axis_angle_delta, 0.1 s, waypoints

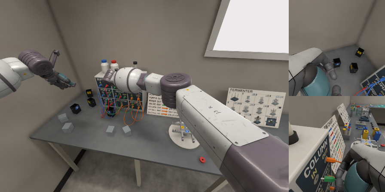R 889 43 1041, 49 -5 -87, -26 -96 -9, 0, tips 22 49 134, 28 65 136, 9 56 78. L 781 423 1186, 38 -45 -81, -37 -88 31, 6, tips 24 -39 133, 26 -77 135, 9 -54 93. Base. Camera 151 -6 1537, 81 -6 -58, -7 -100 0

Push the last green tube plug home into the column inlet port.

right position: 0.0 0.0 0.1; rotation: 0.70 0.39 -0.60 0.1; thumb: 0.4 1.4 -0.8; index: 0.3 -1.3 -0.9; middle: 0.0 -0.1 0.0
left position: 0.0 -0.1 0.0; rotation: 0.27 -0.68 -0.68 0.9; gripper: 0.7; thumb: 0.0 0.0 0.0; index: 0.0 0.0 0.0; middle: 0.0 0.0 0.0
base: 0.0 0.0 0.0
